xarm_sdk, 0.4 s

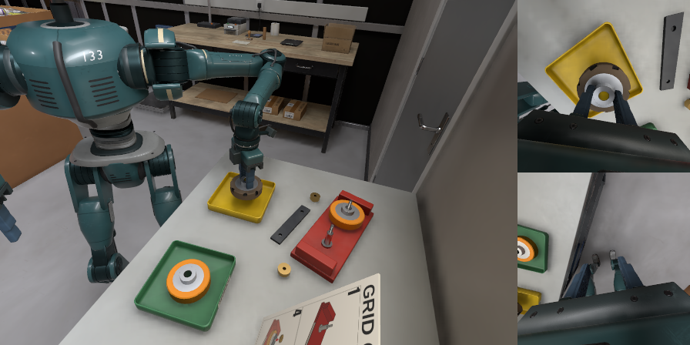R 453 -88 206, 0 -1 -100, 0 -100 1, 51. L 258 397 91, -1 1 -100, 98 20 -1, 36. Base. Camera 837 263 583, -76 22 -61, 25 97 4
right.set_servo_cartesian([453.2, -87.6, 206.4, 179.6, -0.2, 0.0])
right.set_gripper_position(391)
left.set_servo_cartesian([258.3, 397.5, 91.2, -179.7, -0.4, 101.8])
left.set_gripper_position(275)
base.move(0.0, 0.0, 0.0)

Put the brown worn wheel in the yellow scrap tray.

right.set_servo_cartesian([453.3, -87.8, 206.5, 179.6, -0.2, 0.0])
left.set_servo_cartesian([255.6, 397.7, 50.2, -179.7, -0.5, 101.8])
left.set_gripper_position(0)
base.move(0.0, -0.1, 0.0)
